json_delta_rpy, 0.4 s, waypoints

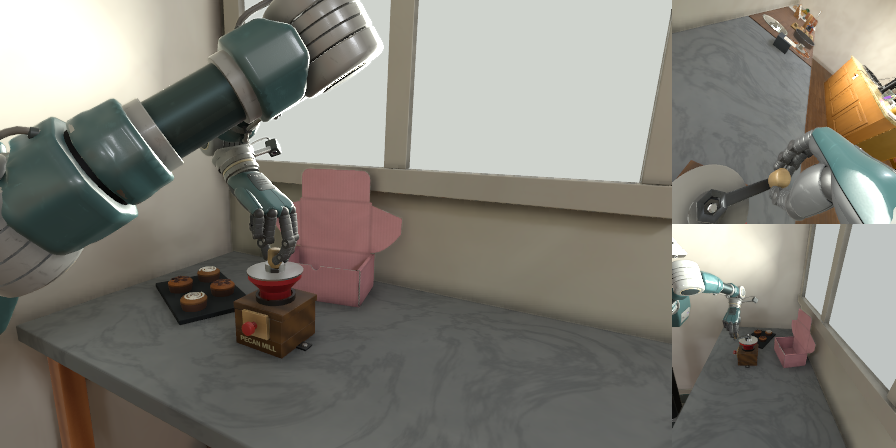R 415 -195 198, 1 1 -100, -17 -98 -1, 15, tips 15 31 124, 24 62 126, 6 61 125, -10 43 56, -22 42 51. Base. Camera -106 -576 398, 87 44 -23, 46 -89 1

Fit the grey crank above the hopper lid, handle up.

{"arm": {"position": {"x": -0.9, "y": 2.0, "z": -0.6}, "grip": 0.01, "thumb": {"thumb_x": 1.0, "thumb_y": 15.0, "thumb_z": -4.0}, "index": {"index_x": -1.6, "index_y": -9.0, "index_z": -3.0}, "middle": {"middle_x": -0.2, "middle_y": -6.7, "middle_z": -3.0}, "ring": {"ring_x": -0.9, "ring_y": -0.4, "ring_z": 0.2}, "little": {"little_x": 0.3, "little_y": 0.0, "little_z": 0.0}}}
